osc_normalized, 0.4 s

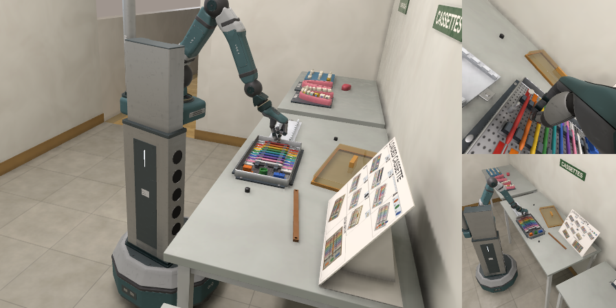R 178 -454 57, 1 -7 -100, 22 -97 7, 0, tips 14 38 125, 18 50 125, 6 44 73. Base. Camera -1241 -1104 656, 78 48 -41, 55 -83 7

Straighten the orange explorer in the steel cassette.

[0.006, -0.001, -0.032, 0.000, 0.000, 0.000, 1.00, 0.007, 0.007, -0.002, 0.003, -0.007, 0.000, 0.000, 0.000, -0.006, 0.000, 0.000, 0.000]
